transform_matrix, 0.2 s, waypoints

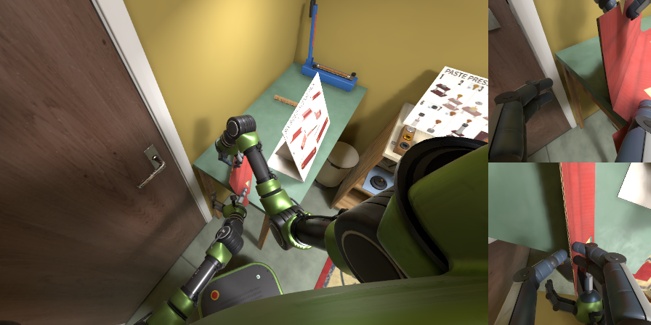R 550 -138 930, -7 -12 -99, -48 -87 14, 7, tips 0 -12 146, 12 12 146, -12 12 146. L 467 -61 851, 92 17 -35, 8 -96 -26, 120, tips 0 105 126, 12 -33 147, -12 -33 147. Base. Head -20 57. Camera 95 -22 1660, 51 -19 -84, -34 -94 0
right matrix: 0.874 -0.481 -0.067 0.550 -0.486 -0.865 -0.124 -0.138 0.002 0.141 -0.990 0.930; gripper: 0.007; thumb: 0.000 -0.012 0.146; index: 0.012 0.012 0.146; middle: -0.012 0.012 0.146
left matrix: 0.384 0.076 0.920 0.467 -0.214 -0.962 0.169 -0.061 0.898 -0.262 -0.353 0.851; gripper: 0.120; thumb: 0.000 0.105 0.126; index: 0.012 -0.033 0.147; middle: -0.012 -0.033 0.147
base: 0.000 0.000 0.000
head: -0.351 0.999

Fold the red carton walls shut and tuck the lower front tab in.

right matrix: 0.884 -0.463 -0.066 0.550 -0.467 -0.875 -0.124 -0.138 -0.001 0.141 -0.990 0.930; gripper: 0.000; thumb: 0.000 -0.007 0.146; index: 0.012 0.008 0.146; middle: -0.012 0.008 0.146
left matrix: 0.391 0.078 0.917 0.466 -0.298 -0.932 0.207 -0.057 0.871 -0.354 -0.341 0.838; gripper: 0.118; thumb: 0.000 0.102 0.128; middle: -0.012 -0.032 0.147
head: -0.352 0.999
